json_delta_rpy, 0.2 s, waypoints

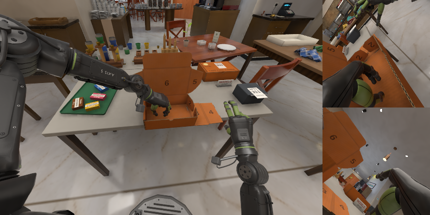R 469 -244 892, 93 -6 -36, 37 19 91, 96, tips 15 -12 123, 23 104 125, 6 107 125, -10 40 66, -21 39 60. L 502 54 835, 12 3 -99, -25 97 0, 26, tips 15 -26 124, 24 -67 126, 6 -67 125, -10 -40 66, -21 -39 59. Base. Head 6 45. Camera 102 9 1283, 70 7 -71, 10 -99 0

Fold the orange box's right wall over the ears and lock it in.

{"right": {"position": {"x": -10.6, "y": -4.0, "z": -23.4}, "rotation": {"roll": 2.8, "pitch": -2.9, "yaw": 5.8}, "thumb": {"thumb_x": -0.2, "thumb_y": 0.2, "thumb_z": 0.2}, "index": {"index_x": 0.1, "index_y": 1.9, "index_z": -0.3}, "middle": {"middle_x": 0.0, "middle_y": 0.2, "middle_z": 0.0}, "ring": {"ring_x": -0.1, "ring_y": 0.4, "ring_z": -0.7}, "little": {"little_x": 0.2, "little_y": 0.0, "little_z": 0.1}}, "left": {"position": {"x": -0.1, "y": 0.2, "z": 0.2}, "rotation": {"roll": 0.1, "pitch": 0.0, "yaw": 0.0}, "thumb": {"thumb_x": 0.0, "thumb_y": -0.6, "thumb_z": 0.0}, "index": {"index_x": 0.0, "index_y": -0.1, "index_z": 0.0}, "middle": {"middle_x": 0.0, "middle_y": 0.2, "middle_z": 0.0}, "ring": {"ring_x": 0.0, "ring_y": -0.1, "ring_z": -0.3}, "little": {"little_x": -0.4, "little_y": -0.8, "little_z": -0.2}}, "base": {"forward": 0.0, "left": -0.1, "turn_left": 0.0}, "head": {"pan": -0.1, "tilt": 0.0}}
